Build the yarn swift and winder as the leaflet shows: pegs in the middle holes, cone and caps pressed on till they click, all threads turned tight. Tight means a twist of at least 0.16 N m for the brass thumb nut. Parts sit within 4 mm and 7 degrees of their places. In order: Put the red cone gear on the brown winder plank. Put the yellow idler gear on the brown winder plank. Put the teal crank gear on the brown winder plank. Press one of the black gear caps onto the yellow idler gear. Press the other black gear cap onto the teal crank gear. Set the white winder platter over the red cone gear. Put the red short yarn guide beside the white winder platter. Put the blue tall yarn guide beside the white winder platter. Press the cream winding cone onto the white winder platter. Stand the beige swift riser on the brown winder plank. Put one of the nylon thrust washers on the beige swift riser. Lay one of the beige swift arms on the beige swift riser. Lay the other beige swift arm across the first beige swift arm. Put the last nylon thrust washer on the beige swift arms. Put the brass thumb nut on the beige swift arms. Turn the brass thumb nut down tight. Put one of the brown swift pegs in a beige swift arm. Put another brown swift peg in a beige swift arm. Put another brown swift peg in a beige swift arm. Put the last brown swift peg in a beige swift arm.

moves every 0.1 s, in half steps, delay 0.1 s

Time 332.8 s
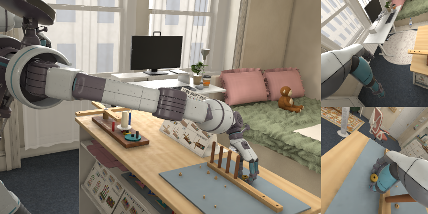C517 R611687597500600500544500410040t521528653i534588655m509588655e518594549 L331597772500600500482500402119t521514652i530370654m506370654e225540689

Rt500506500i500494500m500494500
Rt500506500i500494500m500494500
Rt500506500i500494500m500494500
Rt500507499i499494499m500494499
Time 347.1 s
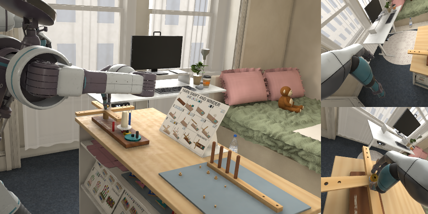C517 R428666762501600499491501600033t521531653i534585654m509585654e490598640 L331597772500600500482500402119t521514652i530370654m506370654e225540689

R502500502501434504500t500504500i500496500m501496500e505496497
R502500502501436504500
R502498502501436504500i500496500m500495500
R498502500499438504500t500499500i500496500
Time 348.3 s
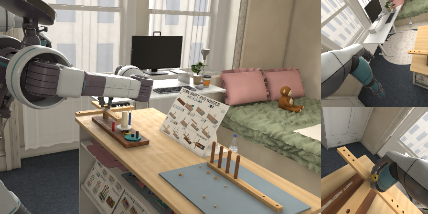C517 R428666762499600500422499562023t521536653i533579654m509580654e486604642 L331597772500600500482500402119t521514652i530370654m506370654e225540689

R500500502500554500500
R500502500500564500500t502514496i500496498
R500502500500566500500i499496499e517494484
R500502500502566500500e507536483
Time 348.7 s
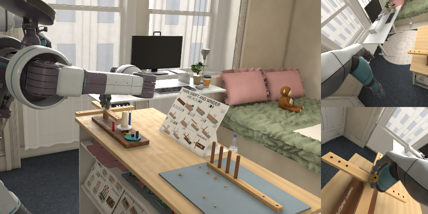C517 R428666762499600499451500587023t520536653i534579654m509580654e489599639 L331597772500600500482500402119t521514652i530370654m506370654e225540689

R500500500502568498500e496568487
R500500500500570498500e482570499
R500502500500578498500
R500500502500586498500
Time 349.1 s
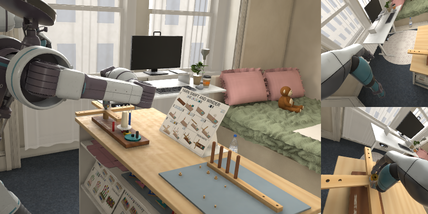C517 R428666762498600499499501600023t521536653i533579654m509580654e489610637 L331597772500600500482500402119t521514652i530370654m506370654e225541689

R500500500498596498500
R502500500498608498500e434512562
R502500500499614496500
R500500500497614495500e414476584
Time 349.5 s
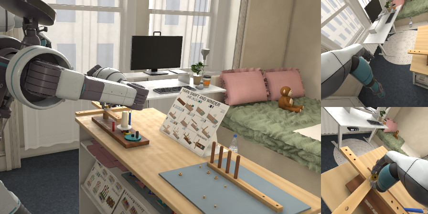C517 R428666762497600501565502576023t521536653i533579654m509580654e480615645 L331597772500600500482500402119t521514652i530370654m506370654e225540689

R500500500494616497500e413430592
R500500498494614497500t501512497m500494498e409418589
R500496498497592495500t500506499i500498499m500497499e419446566
R500496498497560495500t500501500i500501500m500501500e441470541
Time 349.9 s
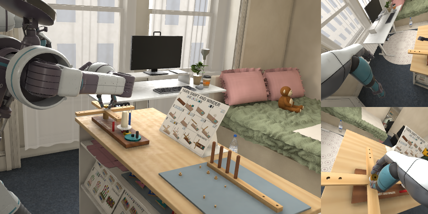C517 R428666763498600501600502505023t521536653i533579654m509580654e463605661 L331597772500600500482500402119t521514652i530370654m506370654e225540689

R502496498496500497500t500499500
R502496498498434500500i500501500m500501500e557466472
R502498498498396500500t500499500i500501500
R503498496500386502500t500499500i500502500m500502500e600504429
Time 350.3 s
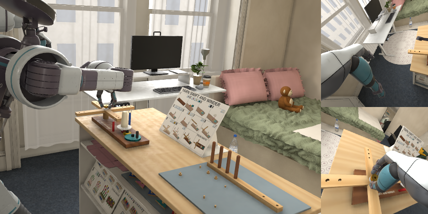C517 R428666763500600500598500519027t521533653i533581654m509581654e461599663 L331598772500600500482500402119t521514652i530370654m506370654e225540689

R502500498500384502500t500498499i500503500e600528418
R502502498500384502500m500502500
R502500500502390502500e576496427
R500498500501400504500t500500501i500501500m500502500
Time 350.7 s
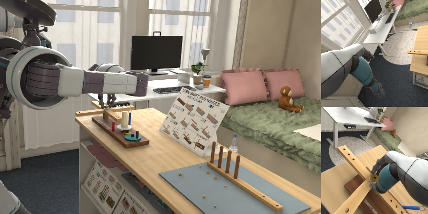C517 R428666763501600498552501585031t521532652i533584654m509583654e480600649 L331597772500600500482500402119t521514652i530370654m506370654e225541689

R500498498501408504500t500500501i500501500
R500502498501418504500e534496465
R502500500501426504500
R502498502501432504500m500499500
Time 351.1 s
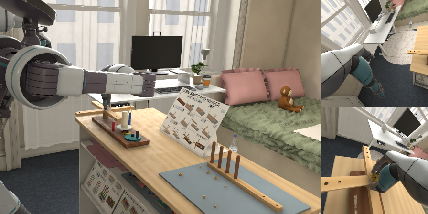C517 R428666762501600499491501600033t521531653i533585654m509585655e489598640 L331597772500600500482500402119t521514652i530370654m506370654e225541689

R502498502499434504500t500504500i500496500m500495500e503498496
R500500500499434504500t500505500
R500498502499434504500i500496500m500495500
R500502500499438504500t500501500i500501500m500499500e477532517
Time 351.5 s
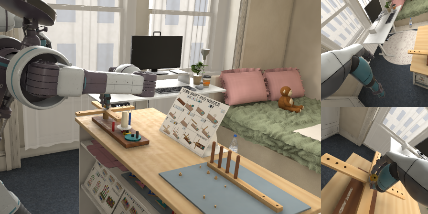C517 R428665762500600499446501584026t521534653i533581654m509581655e490598639 L331597772500600500482500402119t521514652i530370654m506370654e225541689

R500500502500450502500t500507498i500498499m500497498
R500500502500472502500t501513496i499495498m500494497
R498500500500512502500t501517495i499492498m500493497
R498500500500546500500i499494499
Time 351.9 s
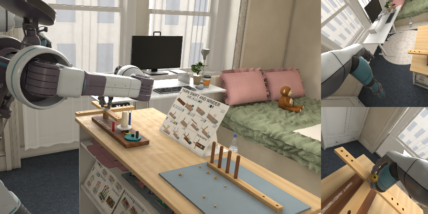C517 R428666763499600499425500567024t522535653i533580654m509579654e486603642 L331598772500600500482500402119t521514652i530370654m506370654e225540689

R498498500500562498500i499494499
R498498500500566500500e517494482
R498500502502568500500m499493498e507538483
R500500502502568500500e494568487
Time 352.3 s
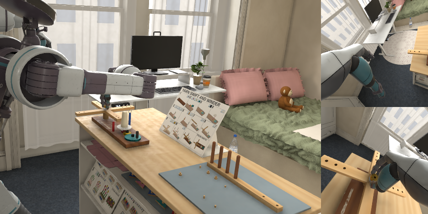C517 R428666762499600499461501592023t521536653i533580654m509580654e490599639 L331597772500600500482500402119t521514652i530370654m506370654e225540689

R500500502502572498500e478582497
R500500502500582498500e468568511
R500498502500590498500
R500498502501598496500
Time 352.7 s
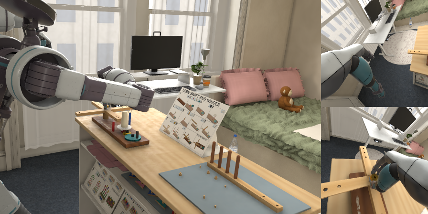C517 R428666762498600499516501599023t521536653i533580654m508579654e487614638 L331597772500600500482500402119t521514652i530370654m506370654e225541689

R500498502499608496500e432512562
R500498502499612496500e422498575
R498500502499612496500e422456585
R500500502497612495500e419418591
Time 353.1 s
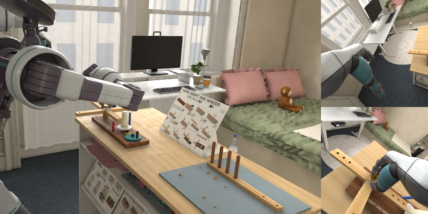C517 R428666762497600500580502560023t521536653i533580654m508579654e475617648 L331597772500600500482500402119t521514652i530370654m506370654e225540689

R502498502497614495500t502514497m500494498e409416587
R502496500497592495500t501507498i500498499m500497499e419448564
R500498500496560497500t500501500i500501500m500501500e443472540
R502498500498500500500t500499500e499472506
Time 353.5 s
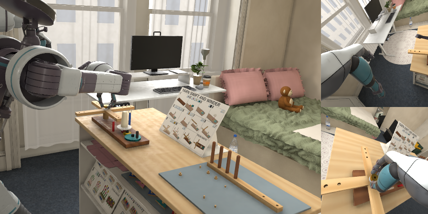C517 R428666763499600500600501493024t521535653i534580654m508579654e459604664 L331598772500600500482500402119t521514652i530370654m506370654e225541689

R502498498498436500500i500501500e559466471
R503498496500396500500t501499500i500501500m500500499
R501500496500384500500t500499500i500502500m500502500e601508427
R502500498500384502500t500498500i500502500m500503500e596526418
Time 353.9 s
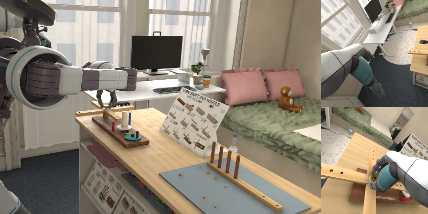C517 R428666763500600499592500539027t521533653i533582654m508581654e466598660 L331597772500600500482500402119t521514652i530370654m506370654e225541689

R502502498500384502500m500502500
R502500500502392502500i500502500m500502500
R502500498501400504500e562490439
R500500498501408504500t500499500m501502500
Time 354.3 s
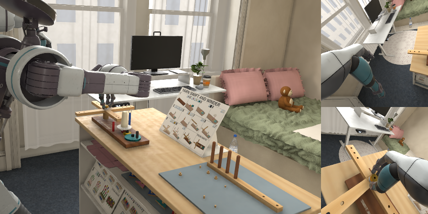C517 R428666763501600499536501593031t521532653i533584654m508584654e484600645 L331597772500600500482500402119t521514652i530370654m506370654e225540689

R502498500501420504500
R502500500499428504500
R502500500499432504500t500501500e510500489
R502500502501434504500t500504500i500497500m500496500e502494498
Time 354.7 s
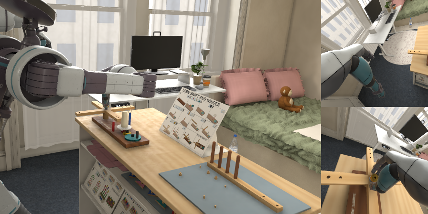C517 R428666762501600499479501598033t521531653i533584654m509585654e490598639 L331597772500600500482500402119t521514652i530370654m506370654e225541689

R502500502501434504500
R502498502499434504500t500504500i500497500
R500502500497438504500t500499500i500497500m500496500
R500500502500450502500t500499500i500499500m500500501
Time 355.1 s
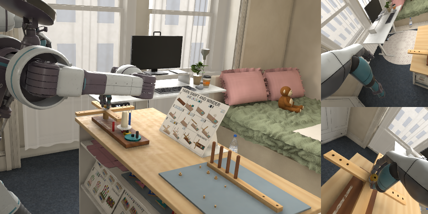C517 R428666762500600500441500581027t521534653i533582654m509582654e489600640 L331597772500600500482500402119t521514652i530370654m506370654e225540689

R498500502500464502500t501506499i500499500m500498500e481514519
R498500500500480502500t501514497i499496499m500496498
Rt502518495i499494498m500494497
hold
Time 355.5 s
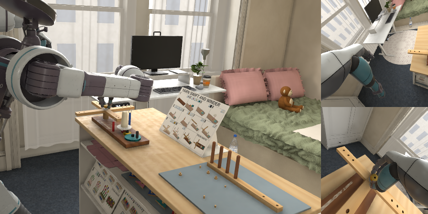C517 R428666762499600500421499562024t522535653i533580654m509580654e486604643 L331598772500600500482500402119t521514652i530370654m506370654e225541689

Rt501516496i499492498m499493498
R498500502498508500500
R498500502498532500500
R500500502500554498500
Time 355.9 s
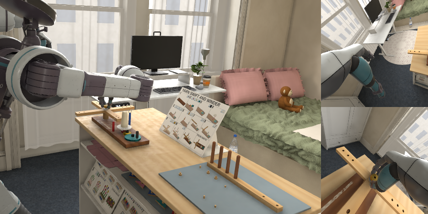C517 R428666763499600499424500565023t522536653i533579654m508579654e486604643 L331597772500600500482500402119t521514652i530370654m506370654e225541689

R500500500502564498500
R500500500502566500500i499494499e517496480
R500500502502568500500e505538483
R500500502502568500500t502514496i499494498m500495498e496552489
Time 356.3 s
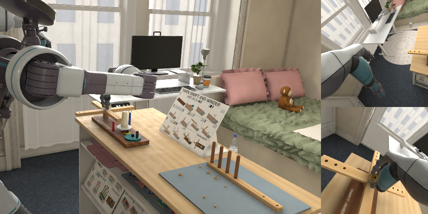C517 R428666762499600499461501592022t521536653i533579654m508579654e490599639 L331597772500600500482500402119t521514652i530370654m506370654e225540689

R500500502500570500500i499495498
R500500502500576498500t501513497m501496499
R500500502500582498500m500496498
R500500502500594498500t501514497e459510544
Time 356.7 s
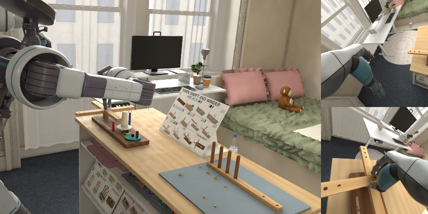C517 R428666762498600499513501599023t521536653i533579654m509579654e488607638 L331597772500600500482500402119t521514652i530370654m506370654e225540689

R500500502498606498500m500495498
R502498502499612496500e420512572
R500498502497614495500e408496581
R500500500497616495500e404466586
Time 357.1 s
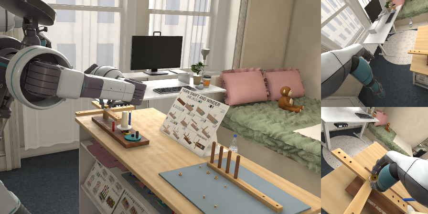C517 R428666763497600500578502563023t520536653i533579654m509579654e477610649 L331597772500600500482500402119t521514652i530370654m506370654e225540689

R500500500497616495500t503513496i500496499m500496498e400452584
R500498500497596495500t502506499i500498500m500498500e411460567
R500496498496564497500t500499500i499500500m500499500e438468545
R502496498496506497500i499500500m500500499
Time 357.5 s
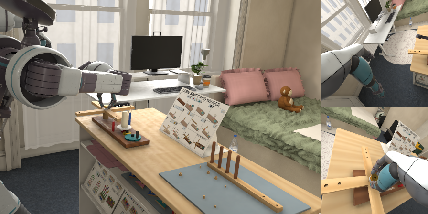C517 R428666763499600501600502494024t520536653i534579654m509580654e459604664 L331598772500600500482500402119t521514652i530370654m506370654e225540689

R502498498496440497500t500499500i500501499m500500499
R502498498498398500500t500499500i500501500m500501500
R503500496500386502500t500499500i500502500m500502500
R503500496500384502500t500497499i500503500m500504500
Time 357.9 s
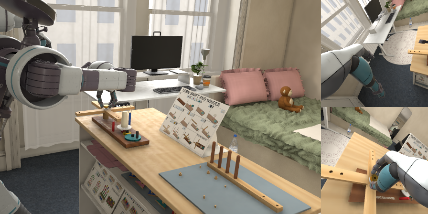C517 R428666763500600499593500538028t520533653i533581654m509581654e466599661 L331597772500600500482500402119t521514652i530370654m506370654e225541689

R500500498500384502500i500502500m500503500
R500500500499390504500t500498500i500501500
R500502500499400504500e562490439
R502500498501408504500t501500500i500501500m500501500e548472455
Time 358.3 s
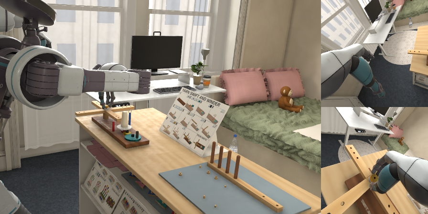C517 R428666763501600498537501593033t520530653i533583654m509584654e483597646 L331597772500600500482500402119t521514652i530370654m506370654e225541689

R502498498501420504500t501501500
R502498500499430506500t501501500i501502500
R500502500499434506500i501502501e510506487
R504500503501434504500t501503500i500498500m500497500
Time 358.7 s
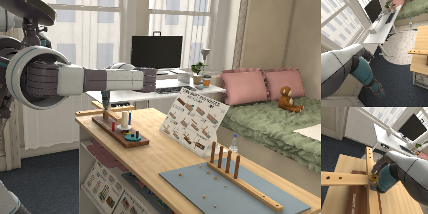C517 R428666762501600499481502598034t521531653i534584654m509585654e490593640 L331597772500600500482500402119t521514652i530370654m506370654e225541689

R502498502501436504500t501505500i500497500m500496500
R500500500499438504500i500495500m500496500
R500500500497440504500t500504500m500496500
R500500502498448502500t500498500i500496500
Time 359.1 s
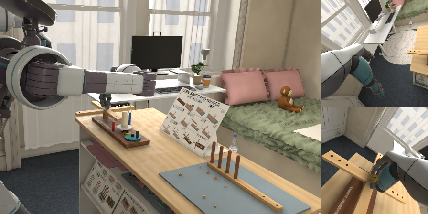C517 R428665762500600500439500580026t522534653i534581654m509581654e490597640 L331597772500600500482500402119t521514652i530370654m506370654e225541689

R498502502500460502500t500504499i499499499m500498499e479516519
R498502502500498502500t500512497i499496498m500496498e499482504
R502500500500538500500t501519495i499495498m500495498e520456487
R500498500500558500500
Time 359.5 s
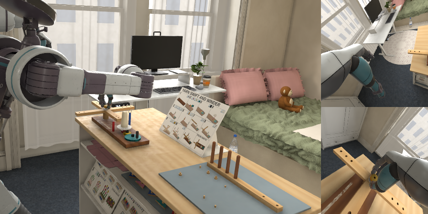C517 R428666763500600499429500570024t522535653i533579654m509579653e487600642 L331598772500600500482500402119t521514652i530370654m506370654e225540689

R500498500500562500500i499494499m499495499
R498500502500562500500m499494498e512484490
R498500502500562500500e506526489
R500500502500562500500e497558491
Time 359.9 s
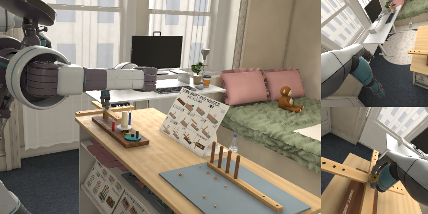C517 R428666762499600499466501594022t520536653i533579654m508579654e491592640 L331597772500600500482500402119t521514652i530370654m506370654e225541689

R500500502502568498500e484580498
R500500502500582498500e472574512
R500500502500596498500
R499498504501606496500
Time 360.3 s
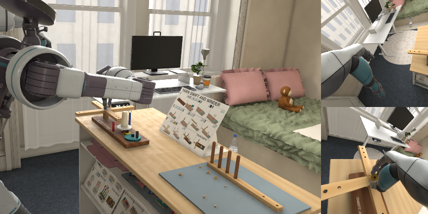C517 R428666762498600499519501598022t521536653i533579654m508579654e488606639 L331597772500600500482500402119t521514652i530370654m506370654e225540689

R499498504499612496500e427514567
R502498502499614496500e413508577
R500498502499616496500e406482582
R500498502497616495500t503515496e402456586
